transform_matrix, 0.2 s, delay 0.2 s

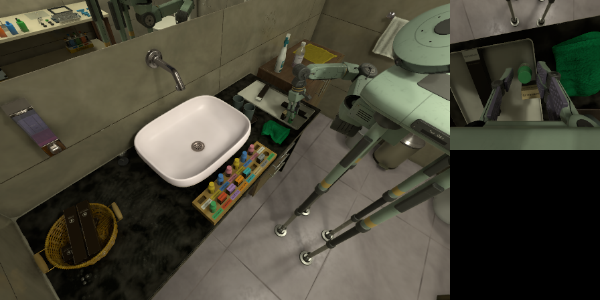R 502 -15 76, -21 -1 -98, -4 100 0, 44. Base. Camera 38 905 864, 46 -42 -78, -60 -80 7
matrix: -0.977 -0.038 -0.211 0.502 -0.037 0.999 -0.010 -0.015 0.212 -0.002 -0.977 0.076; gripper: 0.044
base: 0.000 0.000 0.000

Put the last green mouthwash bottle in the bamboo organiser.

matrix: -0.977 -0.038 -0.208 0.502 -0.037 0.999 -0.010 -0.015 0.208 -0.002 -0.978 0.060
